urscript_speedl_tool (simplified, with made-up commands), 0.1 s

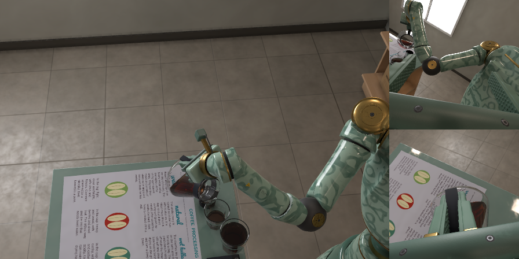R -13 1097 698, -51 71 49, 69 -1 73, 12. L 490 919 296, -46 7 89, 86 -20 46, 110. Camera 1311, 1 80 60, 100 -1 0

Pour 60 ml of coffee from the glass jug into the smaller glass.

right: speedl(in_tool([-0.021, -0.049, -0.002, 0.32, 0.10, -0.22]), a=5)
right: rq_move(255)
left: speedl(in_tool([0.000, 0.000, 0.000, 0.00, 0.00, 0.00]), a=5)
left: rq_move(0)
